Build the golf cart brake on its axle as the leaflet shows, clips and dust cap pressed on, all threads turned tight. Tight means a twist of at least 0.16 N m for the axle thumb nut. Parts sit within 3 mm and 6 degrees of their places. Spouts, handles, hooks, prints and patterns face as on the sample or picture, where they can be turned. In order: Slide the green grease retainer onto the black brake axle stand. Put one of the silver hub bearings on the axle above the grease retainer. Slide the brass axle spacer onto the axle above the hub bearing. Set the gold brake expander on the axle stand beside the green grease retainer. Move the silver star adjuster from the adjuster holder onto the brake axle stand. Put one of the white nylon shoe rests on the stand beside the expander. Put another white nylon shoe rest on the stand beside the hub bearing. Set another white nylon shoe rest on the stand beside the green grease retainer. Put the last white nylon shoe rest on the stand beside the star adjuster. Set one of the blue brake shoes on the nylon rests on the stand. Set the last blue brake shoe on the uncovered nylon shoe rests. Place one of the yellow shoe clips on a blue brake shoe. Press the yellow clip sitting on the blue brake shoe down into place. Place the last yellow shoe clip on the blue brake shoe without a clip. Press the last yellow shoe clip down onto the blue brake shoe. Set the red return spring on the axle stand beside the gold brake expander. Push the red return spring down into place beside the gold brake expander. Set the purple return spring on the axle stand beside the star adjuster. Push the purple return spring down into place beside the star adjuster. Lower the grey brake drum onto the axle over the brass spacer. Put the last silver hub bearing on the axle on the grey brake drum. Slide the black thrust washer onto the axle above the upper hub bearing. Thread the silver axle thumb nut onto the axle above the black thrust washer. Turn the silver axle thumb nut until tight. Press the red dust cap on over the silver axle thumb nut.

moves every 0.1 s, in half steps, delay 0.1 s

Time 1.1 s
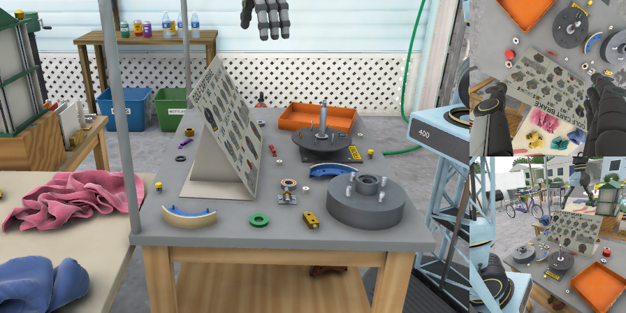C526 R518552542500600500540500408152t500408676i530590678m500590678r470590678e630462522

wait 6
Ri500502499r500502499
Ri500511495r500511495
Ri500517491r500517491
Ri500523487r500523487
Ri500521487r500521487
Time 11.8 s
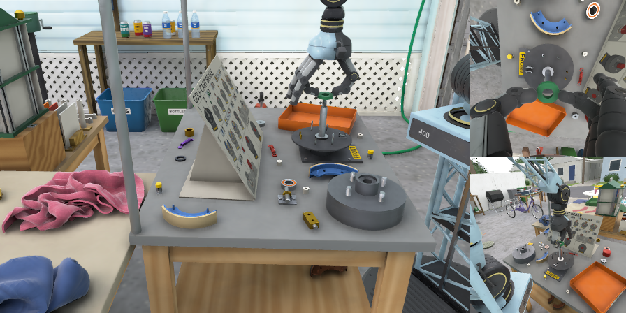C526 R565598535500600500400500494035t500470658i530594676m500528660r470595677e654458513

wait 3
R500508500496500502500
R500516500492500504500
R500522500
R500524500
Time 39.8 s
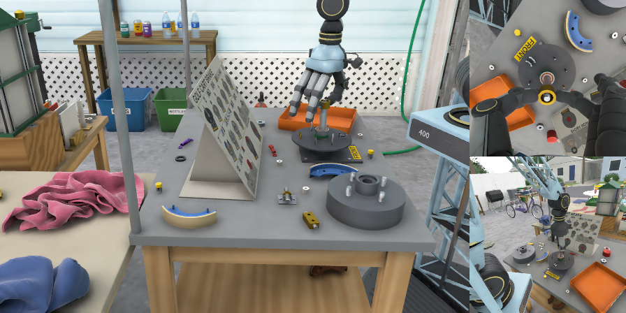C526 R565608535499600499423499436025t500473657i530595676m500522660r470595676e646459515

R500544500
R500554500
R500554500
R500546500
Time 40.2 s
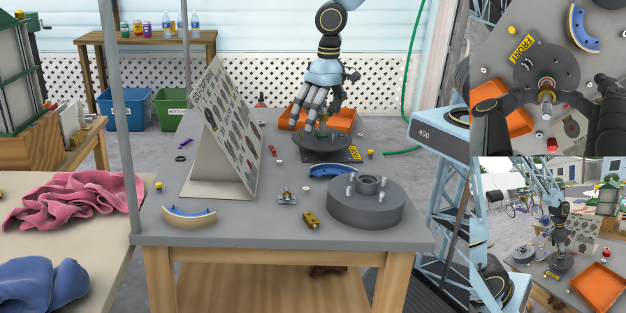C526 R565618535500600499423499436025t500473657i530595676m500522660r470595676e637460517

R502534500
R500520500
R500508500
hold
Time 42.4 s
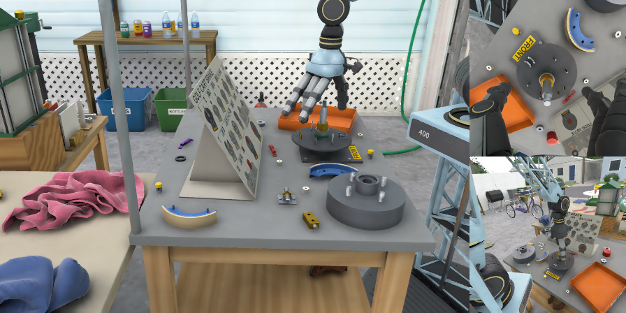C526 R565605535498600500423499436139t500416676i530625657m500578679r470625657e649458514

R498444500t500504501i500499501m500497501r500499501
R498462500t500508502i500497503m500487503r500496503
R500480500t500501500i500501499m500500499r500500499
Rt500502500i500501499m500497500r500500499
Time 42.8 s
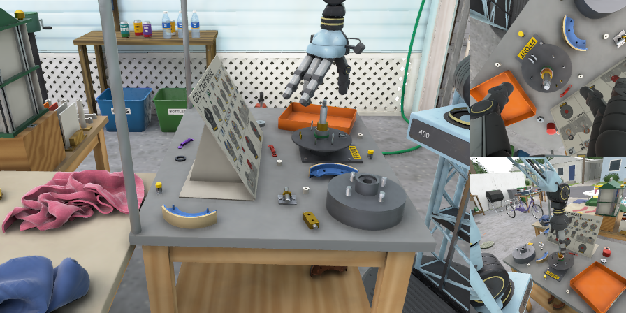C526 R565596535499600500423499436126t500422677i530622659m500571680r470621660e656458513

Rt500498499i500503497m500507498r500503497
Rm500504499
Ri500501499
hold
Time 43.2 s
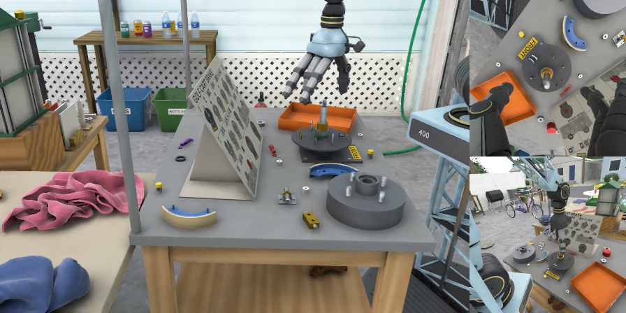C526 R565596535499600500423499436134t500420676i530625657m500578678r470625657e656458513

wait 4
B498500500
B488500500
B472500500
B459500500
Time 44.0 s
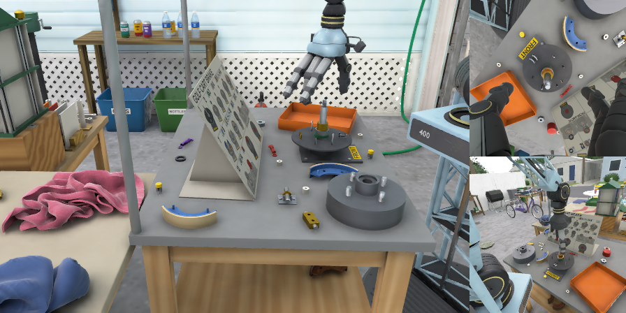C526 R568596536499600500423499436134t500420676i530625657m500578678r470625657e661458515

B456500500
B464500500
B479500500
hold
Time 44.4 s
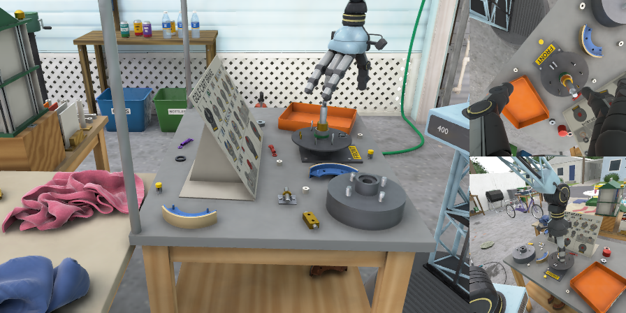C526 R583596542499600499423499436134t500420676i530625657m500578678r470625657e674458520

hold
R498500500
hold
hold
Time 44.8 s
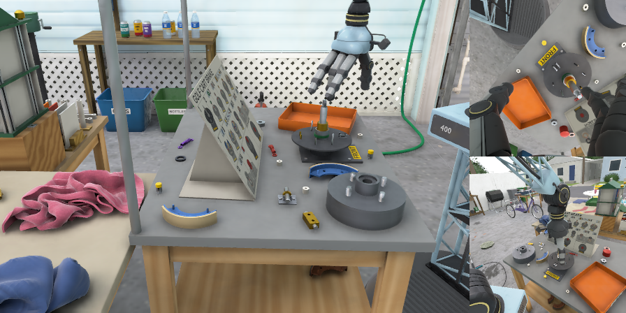C526 R584596543499600500423499436134t500420676i530625657m500578678r470625657e674458520

hold
R498490494500496500500t500503500m500498500
R495480484500490500500t500506500m500494500
R482484455500480500500t500510500m500491500
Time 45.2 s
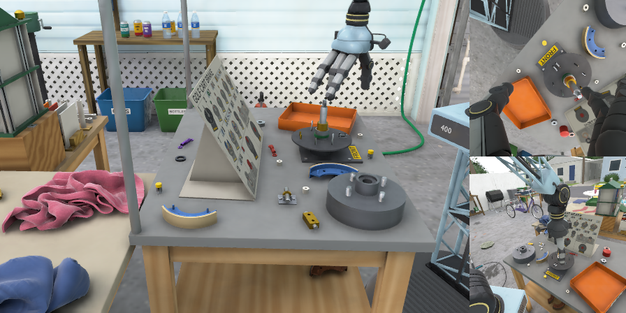C526 R583594542499600500424499435132t500422676i530625657m500577678r470625657e676458520

R471498429500472500500t500510499m500489500
R462512406500468500500m500489500
R458520400500468500500t500506500m500489500
R458526396500468500500t500505500m500489500
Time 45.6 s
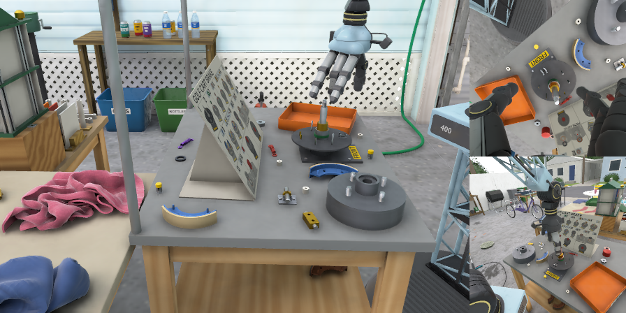C526 R577594526499600500439499421109t500432676i530625657m500564678r470625657e670458519

R458530396498468500500t500506500m500488500
R460530398498470500500t500508500m500488500
R460532400498470502500t500509500m500489500
R458534400500470502500t500509500m500495500
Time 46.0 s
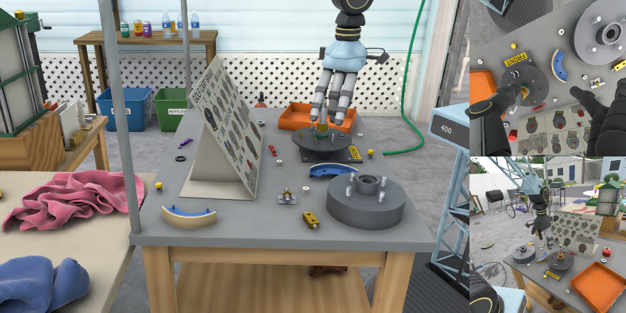C526 R568601504500600500459500409090t500438676i530625657m500551678r470625657e656460518

R460534398500470500500t500509500m500496500
R458534398498470500500t500508500
R458536400498472502500t500508500
R460538400498470502500t500501500i500499501m500494500r500499501
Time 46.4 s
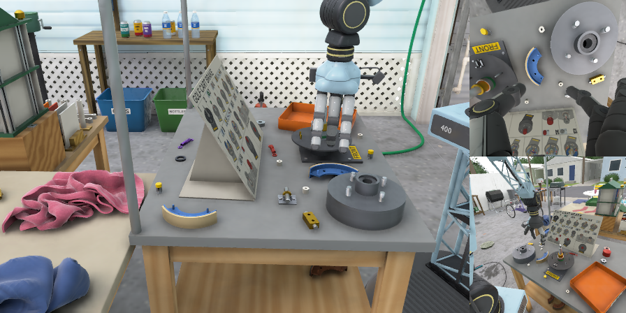C526 R560608483500600500479500402076t500447676i530625657m500546678r470625657e640464513

R460540400498470500500t500501500i500499500m500499500r500500501
R460542402498470500500t500503500i500499500
R462544404498470502500i500501499m500502500
R464546409500468502500
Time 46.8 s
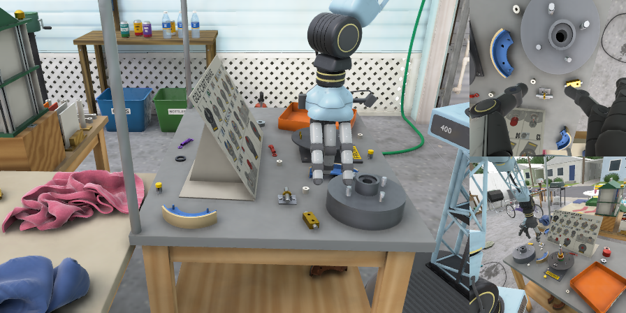C526 R551616462501600500501500400071t500450676i530623658m500544678r470625657e623472506

R465548417500470502500
R474550441498476502500m500501500
R485546465498484502500
R494534488498492502500
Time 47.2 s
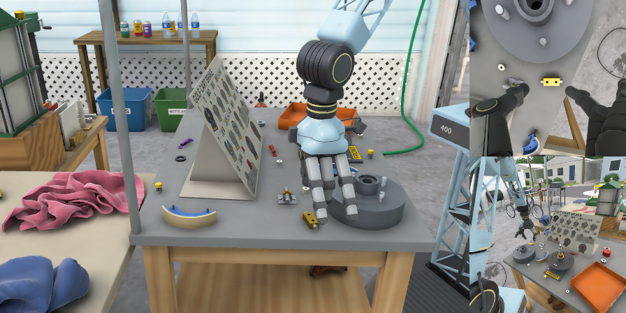C526 R545627447500600500521500402070t500452676i530625656m500545678r470624657e611480499

R498526498
R500516502
R502510502500500500500
R502506500
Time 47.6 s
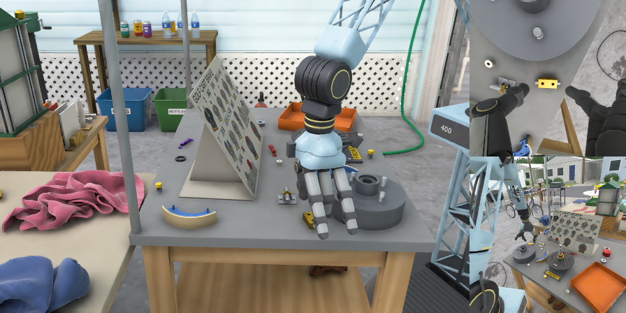C526 R545632446500600500523500403070t500452676i530625656m500545678r470624657e609482498

R500504500
hold
hold
hold
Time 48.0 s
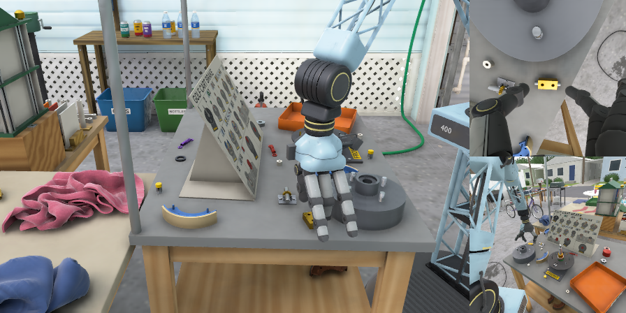C526 R545632446500600500523500403070t500452676i530625656m500545678r470624657e609482498

R500508500
R498518500
R498528500
R498528502
R500524502
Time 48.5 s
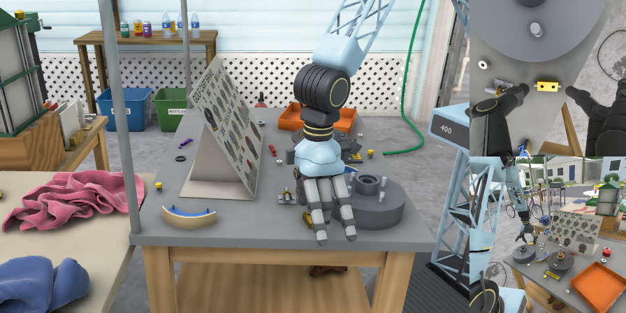C526 R544637445500600500523500403070t500452676i530625656m500545678r470624657e606485497

R500518500
hold
hold
Rt500502500m500499501
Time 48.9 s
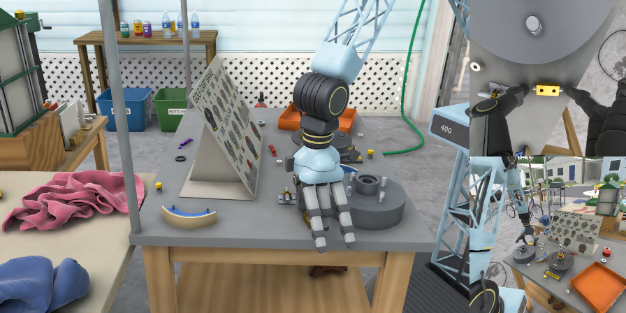C526 R544639446500600500523500403069t500452676i530625656m500545678r470624657e605485496

Rt500505500m500495501
hold
Rt500505500m500495500
Rt500505500m500495500
Rt500505500m500495500
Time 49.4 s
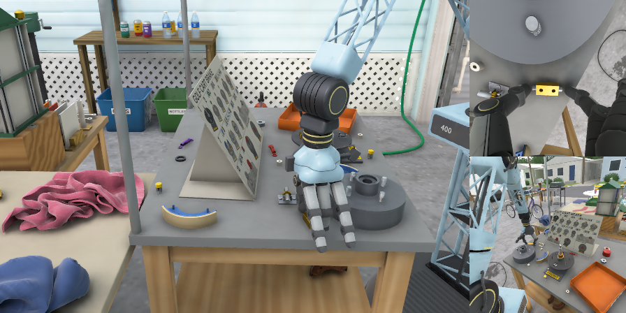C526 R544639445500600499523499403063t500456676i530625656m500542678r470624657e605485496

Rt500505500m500495500
Rt500505500m500495500
Rt500501500m500495500
Rm500495500
Rm500495500
Rm500495500
Rm500499500
Rt500505499i500498502m500494499r500499501
Rt500509498i500493506m500488498r500495504
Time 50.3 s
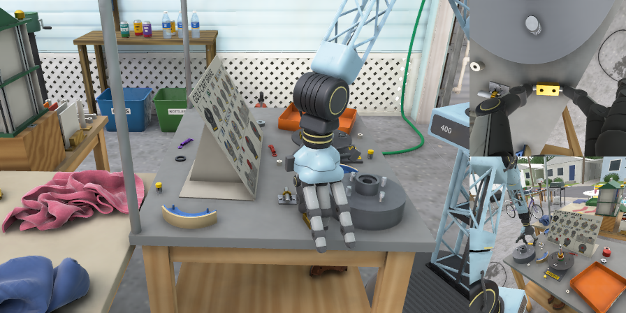C526 R544639445500600499523500403058t500458676i530625657m500540678r470624657e605485496

Rt500511498m500484497r500492506
Ri500492506r500492506
R502492502t500510498i500492506m500484497r500492506
R502478506i500492506r500492505
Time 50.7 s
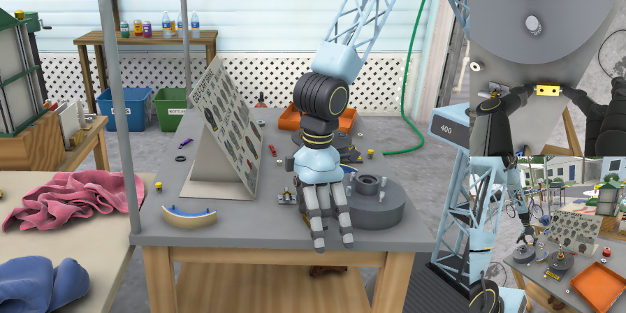C526 R544639446500600500523500403054t500460676i530616664m500538678r470616664e605485496

R501458522500502502500t500510498i500492505r500492505
R502448544500506502500i500492505r500492505
R505446572500508500500i500492505r500492505
R506452594500510498500i500492505r500492505
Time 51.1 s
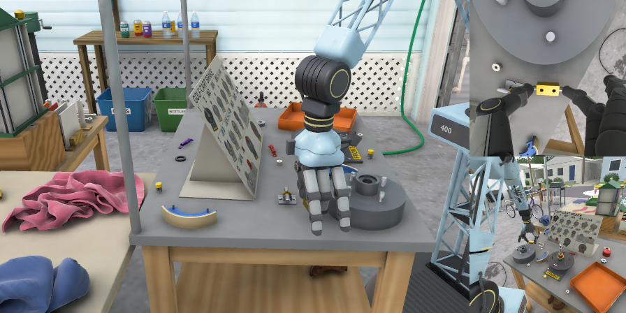C526 R545629454499600500520500402054t500460676i530607670m500538678r470606670e613479502

R506460606500510498500i500492505r500492504
R508466608500508498500i500492504r500491504
R508468608500508500500
R508470610502510500500
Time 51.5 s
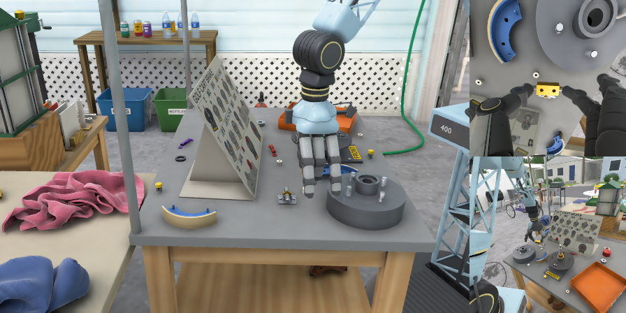C526 R546622477499600499514499401054t500460676i530598675m500538678r470596675e622472514

R508472610502510498500i500497501r500498501
R506474610502508498500
R506476610500508500500
R508476610500508500500
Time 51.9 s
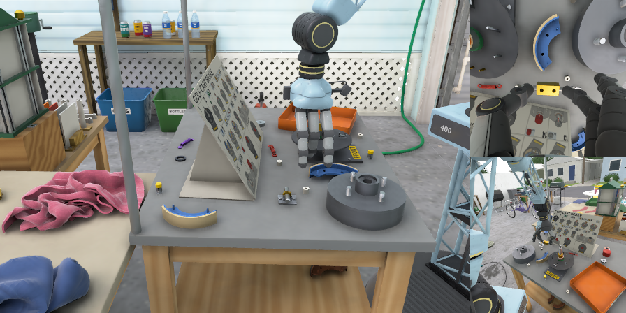C526 R548616500499600499507499400054t500460676i530595676m500538678r470594676e630468522

R508478610502510498500
R508484612502510498500
R506490608502510500500
R508498602500510500500
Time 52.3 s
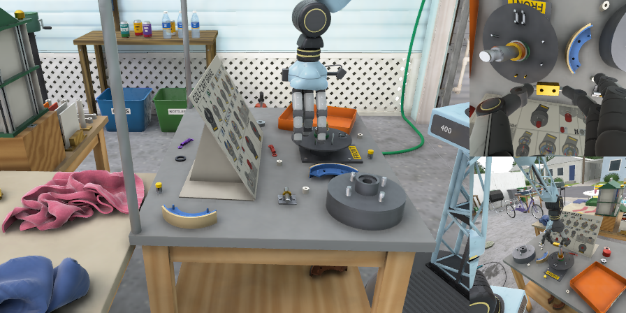C526 R549613524499600500501500400054t500460676i530595676m500538678r470594676e635466528

R505510578500508500500
R504522550502506500500
R501526522
R500524506
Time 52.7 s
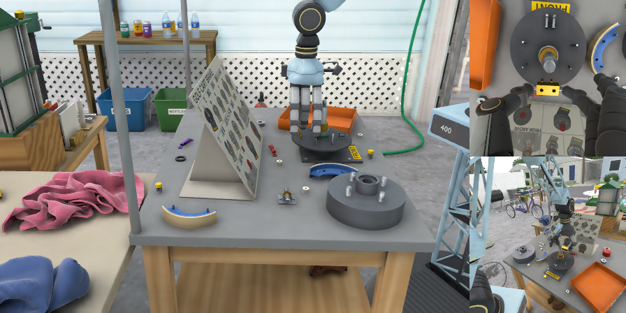C526 R550617536500600500496500400054t500460676i530595676m500538678r470594676e634467532

R500516500
R500510498
R500506498
hold
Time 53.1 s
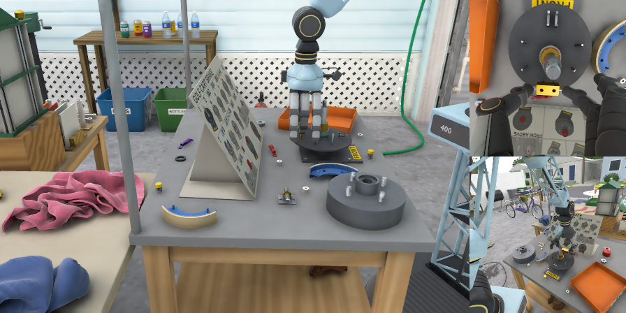C526 R550619536499600500496500400054t500460676i530595676m500538678r470594676e632468532

hold
hold
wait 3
R498506500498500496500
R498512500496500494500
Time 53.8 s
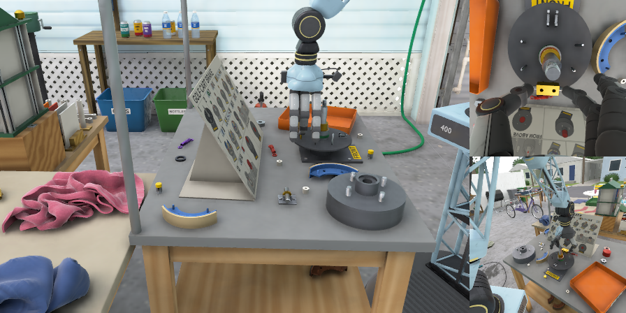C526 R550620536500600500496500400054t500460676i530595676m500538678r470594676e631469532

R498514500498500494500
R500510500
R500512498
R500516500
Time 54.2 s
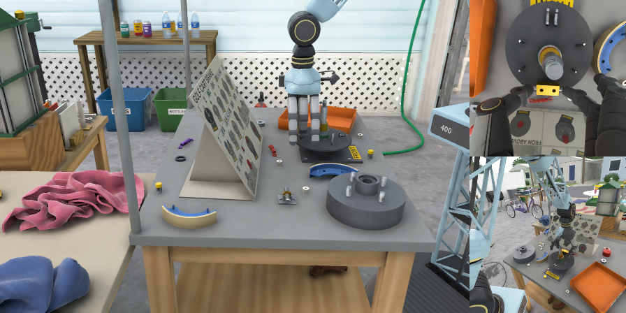C526 R550623535503600499496499400054t500460676i530595676m500538678r470594676e627470533

R500514500
R500510500
hold
hold
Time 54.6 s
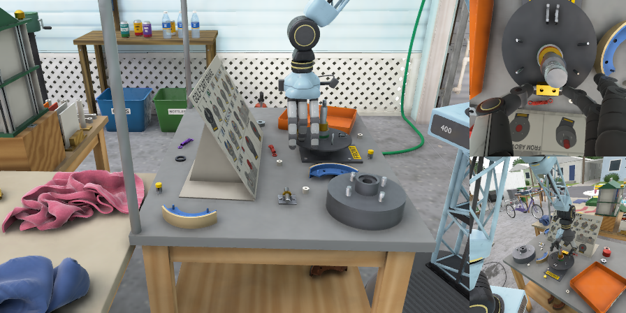C526 R549625536503600499496499400054t500460676i530595676m500538678r470594676e626471534

hold
R500500500t500508499m500488498
Rt500503500m500496500
Rt500499500m500501500
hold
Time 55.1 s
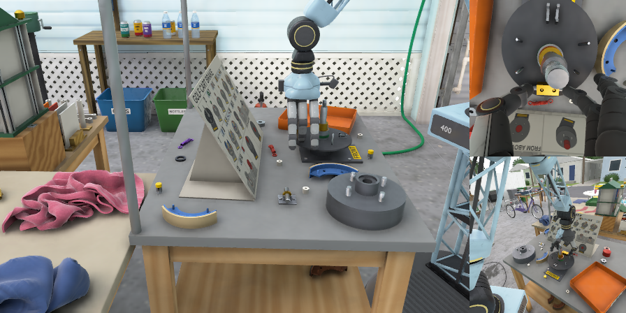C526 R549625536503600499496499400057t500459676i530595676m500540678r470594676e626471534

Rt500499500
Rt500499500m500500499
Rt500496500i500502499m500503500r500502499
Rt500495500m500504500
hold
Rt500498500i500514493m500501500r500513493
R502498500i500520488r500517491
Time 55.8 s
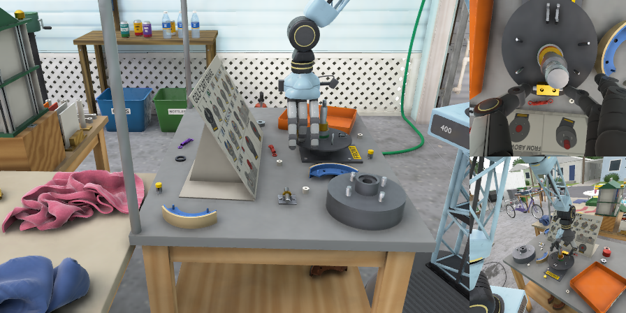C526 R549625536503600499496499400065t500455676i530596675m500543678r470596675e626471534

R502488500i500520488r500521487
R500474496t500499500i500515489m500501500r500517489
R493458474i500511492r500512491
R486454447500500502500i500507494r500508494
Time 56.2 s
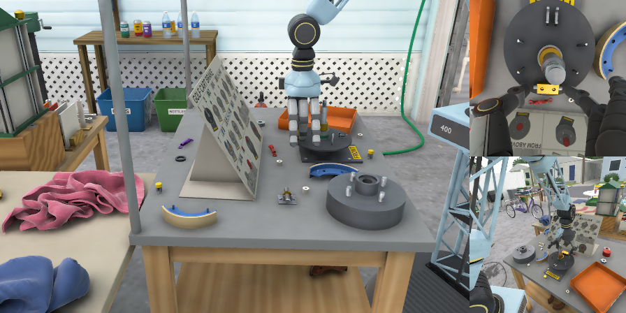C526 R549622535503600499496499400066t500454676i530618662m500543678r470619662e629469532

R479466419
R474484401i500501499r500504496
R472498391500500500500r500503497
R472504389i500503497
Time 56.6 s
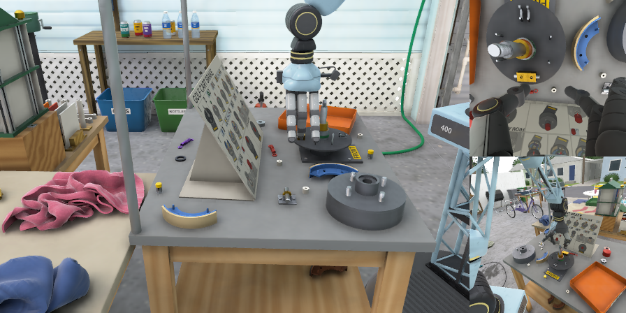C526 R545616517502600499496499400066t500454676i530621660m500544678r470623659e628469526

R472506389500500502500i500504496r500503497
R474512391500500502500
R474516391i500503497
R474518393500500502500r500504496
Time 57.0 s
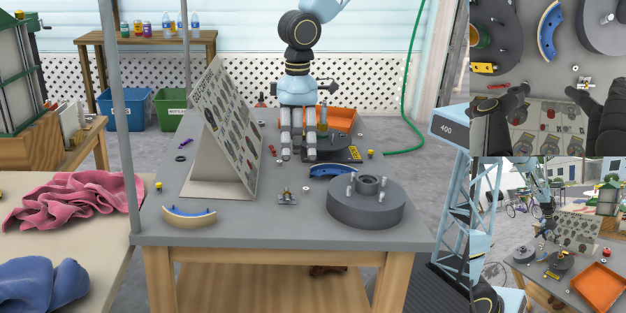C526 R539617494501600500496500400066t500454676i530621660m500544678r470622659e621473517

R474526397
R478532407i500503497
R485538433
R489540462500500504500i500503497
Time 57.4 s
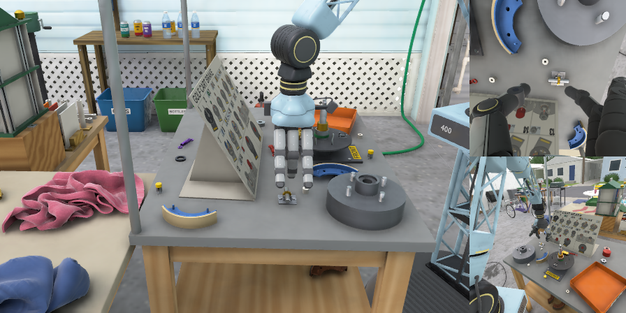C526 R534623473501600500496500400067t500454676i530619662m500544678r470622659e612479509

R495534486i500503497
R500526496i500503497
R500518502i500503497
R500510502i500503497
